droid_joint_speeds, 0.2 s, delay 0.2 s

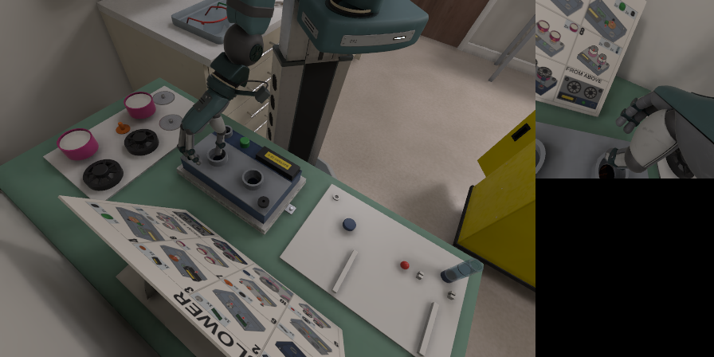R joints 61 38 127 -26 16, 321 -425 115, 19 0 -98, 27 -96 5, 34, tips 15 22 124, 24 71 126, 6 71 125. Torso joints 738. Base. Camera 716 -421 563, -54 20 -81, 26 96 6

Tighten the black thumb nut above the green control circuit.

[-0.26, -0.03, -0.02, 0.08, -0.44, 0.65, 0.000, 0.000, 0.000, 0.000, 0.000, 0.000, 0.000, 0.000, 0.000, 0.000, 0.000, 0.000, 0.00]
